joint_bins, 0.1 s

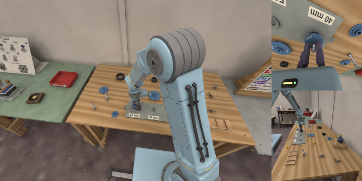R joints -38 29 -3 119 -6 37 -11, 416 250 68, -1 0 -100, -55 84 0, 18. Torso joints 508. Base. Camera 17 194 653, 65 8 -76, 12 -99 0

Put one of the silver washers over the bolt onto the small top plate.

128 128 128 128 128 128 128 108 128 128 128 128
